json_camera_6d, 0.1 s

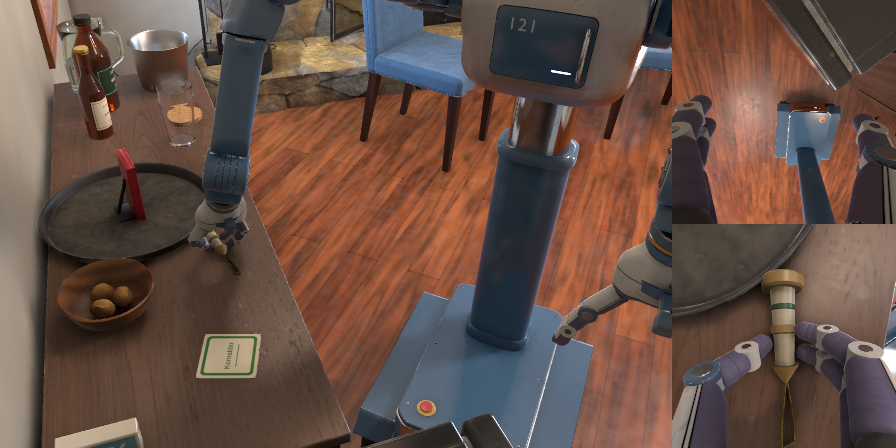R -230 35 1224, -22 51 83, 86 -31 42, 22, tips 0 -20 145, 12 19 146, -12 20 147. L 324 144 690, 0 80 60, -90 -27 35, 126, tips 0 75 145, 12 -74 147, -12 -74 147. Camera 781, 0 -80 -60
{"right": {"position": [-0.230, 0.035, 1.224], "rotation": [-0.468, -0.802, 0.371, 0.855, -0.306, 0.418], "gripper": 0.022, "thumb": [0.000, -0.020, 0.145], "index": [0.012, 0.019, 0.146], "middle": [-0.012, 0.020, 0.147]}, "left": {"position": [0.324, 0.144, 0.690], "rotation": [-0.440, 0.537, -0.720, -0.898, -0.266, 0.350], "gripper": 0.126, "thumb": [0.000, 0.075, 0.145], "index": [0.012, -0.074, 0.147], "middle": [-0.012, -0.074, 0.147]}}

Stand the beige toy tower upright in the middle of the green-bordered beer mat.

{"right": {"position": [-0.230, 0.035, 1.224], "rotation": [-0.468, -0.802, 0.370, 0.855, -0.305, 0.419], "gripper": 0.006, "thumb": [0.000, -0.006, 0.140], "index": [0.012, 0.009, 0.143], "middle": [-0.012, 0.009, 0.143]}, "left": {"position": [0.324, 0.144, 0.689], "rotation": [-0.440, 0.535, -0.721, -0.898, -0.266, 0.350], "gripper": 0.126, "thumb": [0.000, 0.075, 0.145], "index": [0.012, -0.074, 0.147], "middle": [-0.012, -0.074, 0.147]}}
